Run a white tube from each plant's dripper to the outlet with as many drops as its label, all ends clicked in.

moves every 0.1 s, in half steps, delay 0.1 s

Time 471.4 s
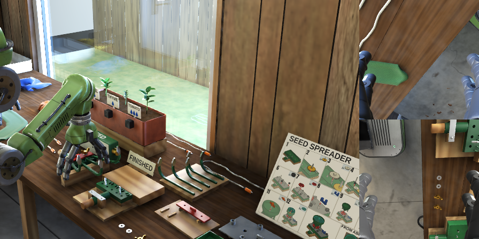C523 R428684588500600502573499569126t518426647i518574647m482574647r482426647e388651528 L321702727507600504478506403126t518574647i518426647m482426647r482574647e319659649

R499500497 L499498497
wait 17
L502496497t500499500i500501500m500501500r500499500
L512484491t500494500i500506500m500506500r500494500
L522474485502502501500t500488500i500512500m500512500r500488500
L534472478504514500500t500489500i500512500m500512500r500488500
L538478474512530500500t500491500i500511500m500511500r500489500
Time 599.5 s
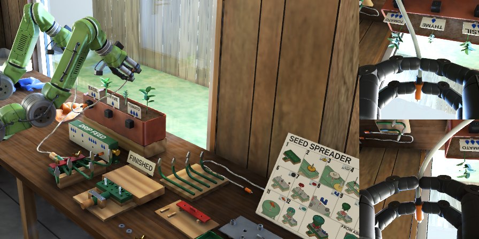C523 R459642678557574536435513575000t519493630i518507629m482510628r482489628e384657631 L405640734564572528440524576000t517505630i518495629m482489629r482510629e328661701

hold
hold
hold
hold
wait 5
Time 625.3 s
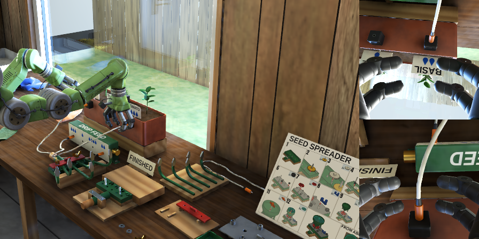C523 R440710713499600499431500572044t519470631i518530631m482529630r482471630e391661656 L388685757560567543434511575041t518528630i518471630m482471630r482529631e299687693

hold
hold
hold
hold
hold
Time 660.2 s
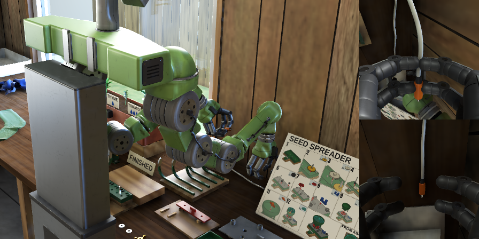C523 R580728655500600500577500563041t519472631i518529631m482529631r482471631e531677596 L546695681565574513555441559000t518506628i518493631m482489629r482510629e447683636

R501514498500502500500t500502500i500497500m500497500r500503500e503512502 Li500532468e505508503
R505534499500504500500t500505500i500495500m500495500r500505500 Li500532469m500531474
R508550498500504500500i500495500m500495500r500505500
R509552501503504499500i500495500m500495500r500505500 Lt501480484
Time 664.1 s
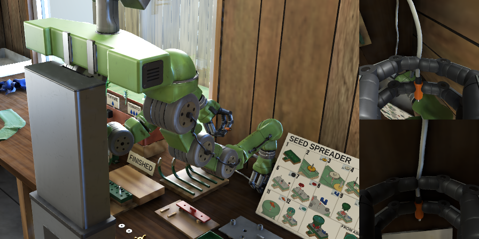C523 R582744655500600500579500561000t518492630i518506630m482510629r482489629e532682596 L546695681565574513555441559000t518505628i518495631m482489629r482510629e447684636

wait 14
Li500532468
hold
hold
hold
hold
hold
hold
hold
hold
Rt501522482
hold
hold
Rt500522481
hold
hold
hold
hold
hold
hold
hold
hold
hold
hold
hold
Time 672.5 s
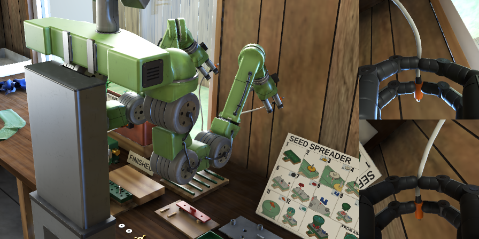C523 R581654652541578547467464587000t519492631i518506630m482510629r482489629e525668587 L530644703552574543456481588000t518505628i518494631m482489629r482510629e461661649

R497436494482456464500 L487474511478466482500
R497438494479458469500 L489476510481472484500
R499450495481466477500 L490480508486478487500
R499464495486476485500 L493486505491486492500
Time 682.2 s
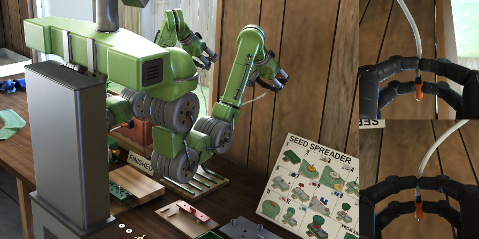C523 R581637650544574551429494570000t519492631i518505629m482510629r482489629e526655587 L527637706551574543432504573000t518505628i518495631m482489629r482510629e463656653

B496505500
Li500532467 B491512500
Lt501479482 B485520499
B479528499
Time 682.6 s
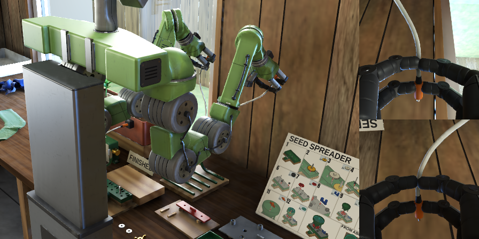C523 R578638651543574551429493570000t519492631i518505629m482510629r482489629e523655587 L524638706550575543432504573000t517505629i518494632m482489629r482510629e460656653

B474535499
Li500533466 B470541500
Lm500532473 B466546500
R500500500 Lr500468473 B463550499
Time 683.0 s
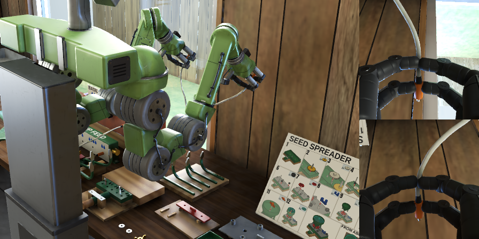C523 R558637654544574551429494570000t519492631i518506629m482510629r482489629e506655590 L504637709551574543432504573000t518506630i518493632m482489629r482510629e443656656

B460554498
B459556499
B458557499
B458557499
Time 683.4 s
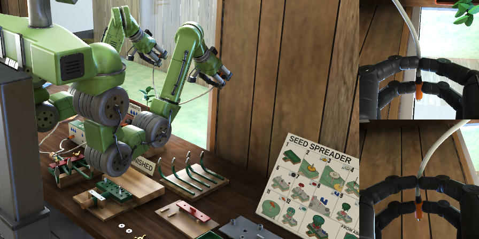C523 R531638658544574550429494571000t519492631i518505629m482510629r482489629e479656594 L477637714551574543432504573000t517506630i518493632m482489629r482510629e416656661

B458556499
B460554499
B463550499
L502500497500500500500 B466546499
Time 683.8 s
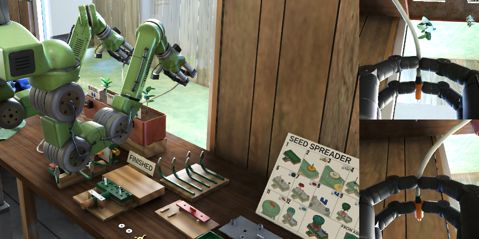C523 R501637663544574550430494571000t520492631i518506629m482510629r482489629e450656599 L448637719551574543432505573000t517506630i518493632m482489629r482510629e388656665

B469540499
B474535499
B479528500
Li500534465 B485521500
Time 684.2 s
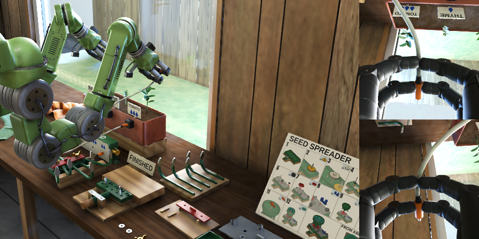C523 R481637666544574550430494571000t520492631i518506629m482510629r482489629e428656603 L428637722552574543432505574000t517506630i518493632m482489629r482510629e366656669

B490513500
B496506500
B499507500
B500516500
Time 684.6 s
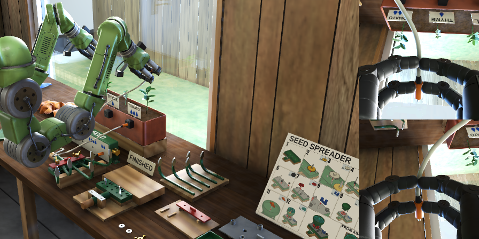C523 R475637667544574550430494571000t520492631i518505629m482510629r482489629e421656604 L422638723552574542432505574000t517506631i518493632m482489629r482510629e358656671

B500529500
Lt501477480 B500540500
B499549500
B499555500
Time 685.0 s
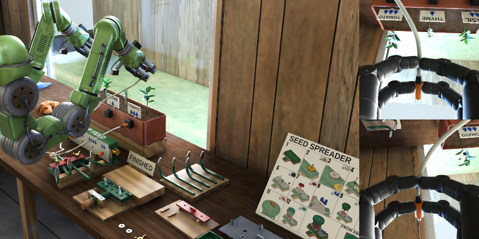C523 R468638675544574550430493571000t520492631i518505629m482510629r482489629e413655612 L415637731551574543432504574000t517506631i518493633m482489629r482510629e351656678

B499560500
Lm500533472 B499561500
B499559500
B500554500
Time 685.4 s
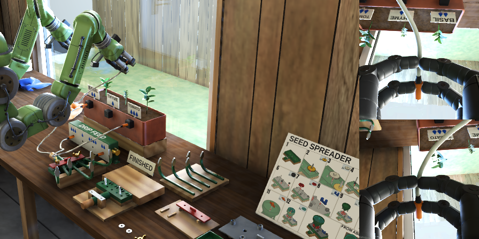C523 R451638692544574550430494571000t520492631i518506629m482510629r482489629e396656629 L398638748552574543432505574000t517506631i518493633m482489629r482510629e334656696

B500548500
Lt501477479r500468472 B499540500
B499529500
B500518500
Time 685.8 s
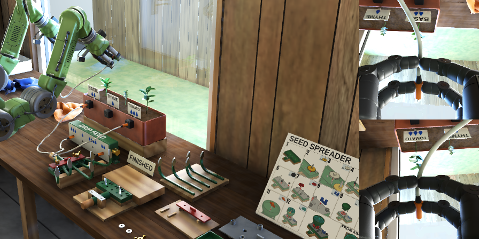C523 R435637709544574550430494571000t520492631i518506629m482510629r482489629e381656644 L381638765552574542432505574000t517506631i518493633m482489630r482510629e319656710

hold
hold
hold
L499498497
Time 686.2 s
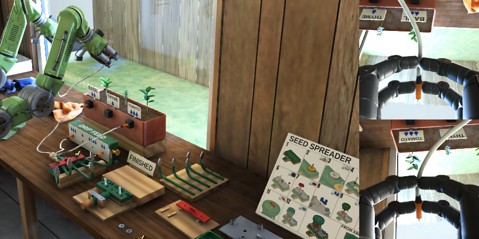C523 R434638710544574550430494571000t520492631i518506629m482510629r482489629e378656647 L381638766551574543432505574000t517506631i518493633m482489630r482510630e316656714

hold
hold
hold
hold
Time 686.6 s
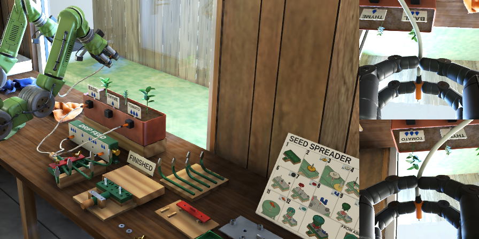C523 R434637710544574550430494571000t520492631i518506629m482510629r482488629e378656647 L380638766552574543432505574000t517507631i518493633m482489630r482510630e316656714

hold
hold
hold
hold
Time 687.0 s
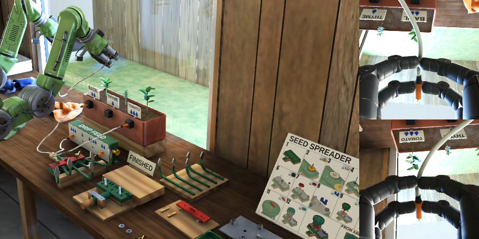C523 R434638710544574550430494571000t520492631i518506629m482510629r482488629e378656647 L381638766551574543432505574000t517507631i518493633m482489630r482510630e316656714

hold
hold
hold
hold
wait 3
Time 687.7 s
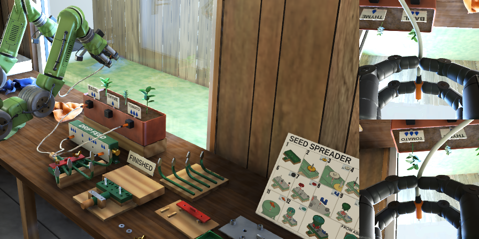C523 R434638710544574550430494571000t520492631i518506629m482510629r482488629e378656647 L380638766551574543432505574000t517507631i518493633m482489630r482510630e316656714

hold
hold
hold
hold
hold
hold
hold
hold
hold
hold
hold
Li500535464
hold
hold
hold
hold
Rt499523480
hold
hold
hold
hold
Rr500533473
hold
Rm500469473
hold
hold
Rr500533472
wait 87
Lt501476478
hold
hold
hold
hold
hold
hold
R490500506 L502498480
R483504513 L508498458
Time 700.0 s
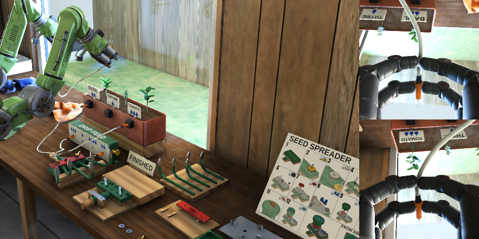C523 R434638710544574550430494571000t520492631i518505629m482509629r482488630e378656647 L380638766551574543432505574000t517507632i518493633m482489630r482510630e316656714

R479520516 L523498437496500502500
R481534517496500502500 L538500423491502504500
R486546513491500511500 L547510412485502505500
R491554511485500517500 L545524408482504503500
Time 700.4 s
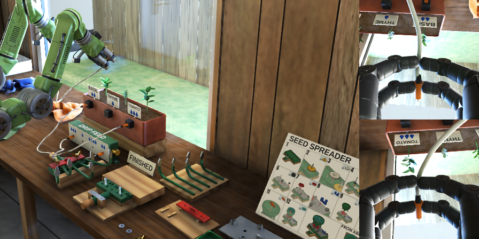C523 R431640713544575550430494571000t520492631i518505629m482509629r482488630e376658649 L384638757551576541432505573000t517507632i518493633m482489630r482510630e318655708

R496558507482500519500 L534546411480506502500
R494560506482498519500 L521564417478506501500e489532471
R495566501489500515500e503496502 L510582436481504501500e475546476
R495572501495500509500e497506494 L502598457486504501500e469560482
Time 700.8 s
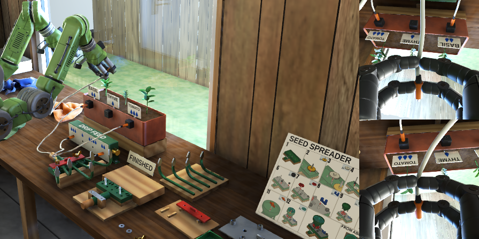C523 R429654715533586540431493572000t520492631i518505629m482509629r482488630e376657649 L393647735550582528434514574000t517507632i518493633m482489630r482510630e319657700

R496578500497500505500 L498608476490504501500
R497576498495502504500 L496608486493502500500
R498568499489502507500 L497612494496500502500
R499556502483500513500 L493614496496500507500
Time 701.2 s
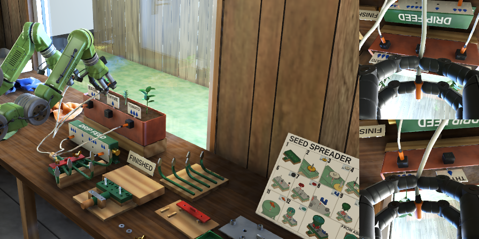C523 R429668715529589537431492572000t520492631i518505629m482509629r482488630e374664646 L393666729550584521436519574000t517507632i518493633m482489630r482510630e313672697

R501544503478500517500 L490610494495500513500
R502536501478502517500 L483608490495498520500
R499528502478502517500e525482533 L479606488491498527500e492514493
R500526500478500517500e526478531 L477602489488500532500e500504500
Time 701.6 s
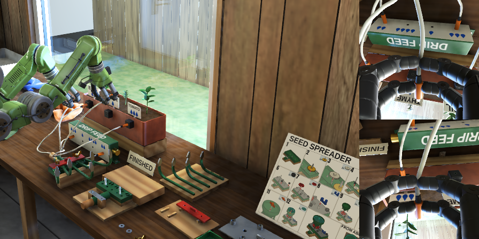C523 R429681716518596522433495574000t520492631i518505629m482509629r482488630e376661650 L391693728541589518434516573000t517507632i518493633m482489630r482510630e307683694

R499524502478500517500e515484518 L480594491487500534500e513494505
R500524500479500516500 L488586493484500535500
R500532500482500515500 L494580494483500537500
R500538500486500513500 L497580498483500534500
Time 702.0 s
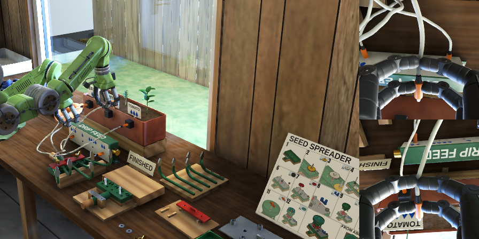C523 R429687716506600507433499575000t520492631i518505629m482509629r482488630e381656656 L387714726518598509431506572000t517507632i518493633m482489630r482510630e309682695

R498546499492500507500 L498580499489500523500
R498546499 L499580497493500512500
R497540498 L498566496
R495528497 L497546498
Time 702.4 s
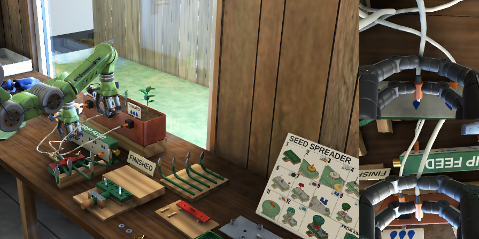C523 R429697716500600500433500575000t520492631i518505629m482509629r482488630e383658658 L387731725499600500430500571000t517507632i518493633m482489630r482510630e316682698

R497514498 L497522498
hold
Li500535463
hold
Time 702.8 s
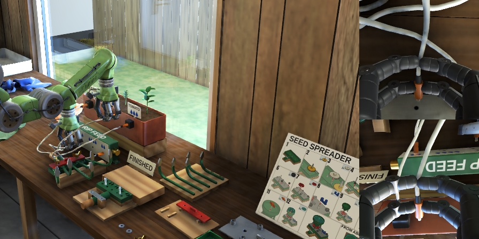C523 R429701716500600500433500575000t520492631i518505629m482509629r482488630e383661658 L386738725499600499430500571000t517507632i518493633m482489630r482510630e315685698

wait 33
Ri500468472
hold
hold
Rt499524479
hold
hold
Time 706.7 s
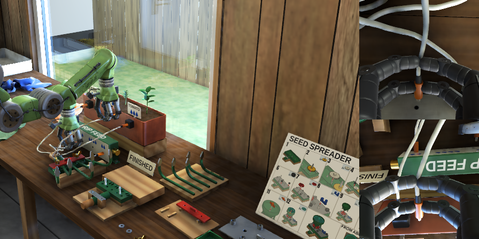C523 R429701716500600500433500575000t520492632i518505629m482509629r482488630e383661658 L386738725500600499430500571000t517507632i518493633m482489630r482510630e315685698

hold
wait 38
L506498506500502500500e515506506
L515498511500504500500e523502511
L515498511e523496511
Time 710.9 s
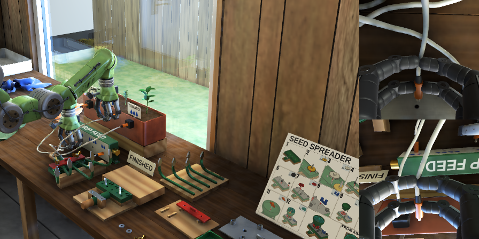C523 R429701716500600500433500575000t520492632i518505629m482509629r482488630e383661658 L387738726500600499431500572000t517507632i518493633m482489630r482510630e316685698

L510498511500502500500e514490508
L507500508
L507498508
L507496508
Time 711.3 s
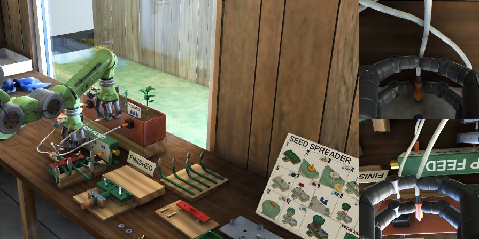C523 R429701716500600500433500575000t520492632i518505629m482509629r482488630e383662658 L390738728499600499432500573000t517507632i518493633m482489630r482510630e319684700

L510496511
L514496513
L514496515
R500500500 L515496518
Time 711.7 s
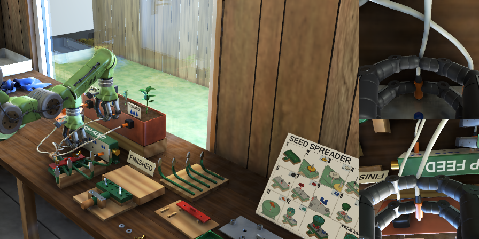C523 R428700715500600500433500575000t520492632i518505629m482509629r482488630e383662658 L391738729499600499432500573000t517507632i518493633m482489630r482510630e321683701

L517494519
L513496514
hold
hold
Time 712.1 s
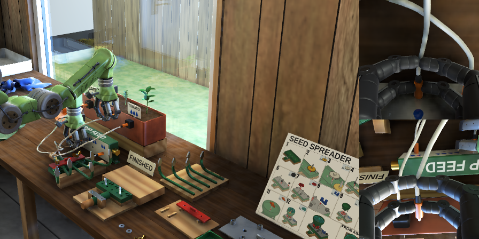C523 R428700715500600500433500575000t520492632i518505629m482509629r482488630e383662658 L392738729499600499432500573000t517507632i518493633m482489630r482510630e322683702

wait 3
L508496510
L504496505
L500496500
L495496497
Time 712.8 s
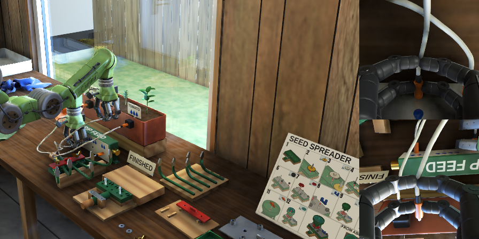C523 R428701715500600500433500575000t520492632i518505629m482509629r482488630e383662658 L392738729499600499432500573000t517507632i518493633m482489630r482510630e321683701

L495496497
hold
hold
hold
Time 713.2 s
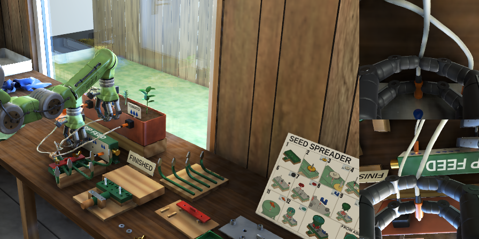C523 R429701716500600500433500575000t520492632i518505629m482509629r482488630e383662658 L391738729499600499432500573000t517507632i518493633m482489630r482510630e320684701

Lr500467471
hold
hold
hold
Lm500534470
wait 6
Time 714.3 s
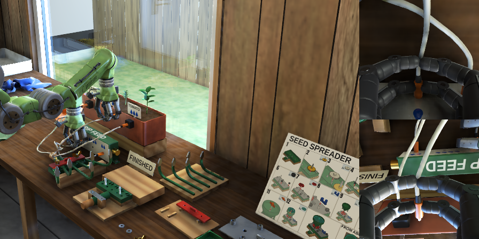C523 R429701716500600500433500575000t520492632i518505629m482509629r482488630e383662658 L391738729499600499432500573000t517507632i518493633m482489630r482510630e320683701

hold
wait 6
Rt498522479
Lt501480482i500531470m500530476r500472476
Lt501497493i500511486m500512490r500489490
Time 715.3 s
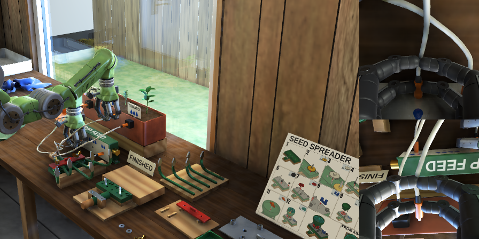C523 R429701716500600500433500575000t520494631i518504630m482509629r482488630e383662658 L391738729499600499432500573000t517507632i518493633m482489630r482510630e320683701

Ri500468470m500468472r500533472 Lt501515498i500487496m500490499r500511499
Ri500468469 Lt501521500i500478498m500482500r500518500
Lt500523503i500475501m500480501r500521501
Lt500512502i500485501m500487501r500513501
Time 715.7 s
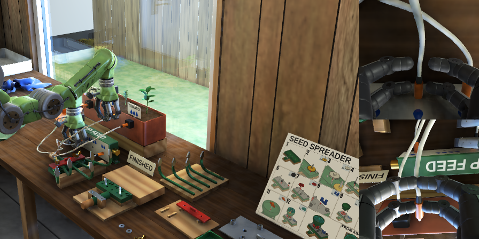C523 R429701716500600500433500575000t518493632i518504630m482510630r482489630e383662658 L391738729499600499432500573026t518523631i518480630m482479630r482521630e320684701

Lt500503501i500495501m500495501r500505501
Lm500500501
Lt500498498m500501500r500499500
Lt500499499i500501500r500499500
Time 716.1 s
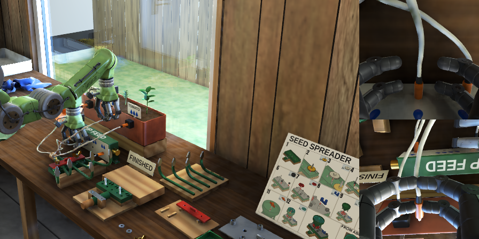C523 R429701716500600500433500575000t518493632i518504630m482510630r482489630e383662658 L391738729499600499432500573043t518530632i518471631m482471631r482529631e320684701

Lt500499499
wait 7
L498490499
L498476499
L498456499
L497434501
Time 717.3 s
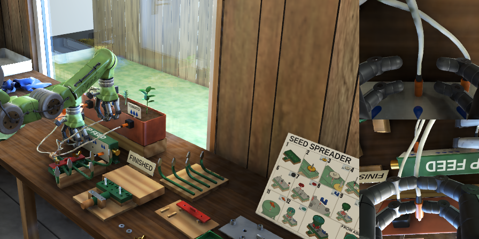C523 R429701716500600500433500575000t518493632i518504630m482510630r482489630e383662658 L391736729499600499432500573041t518529631i518471631m482471630r482529631e320683701

L496416502503500495500
L496406502508500491500
R492498502 L495404501513500482500
R485498510 L495404501520500474500
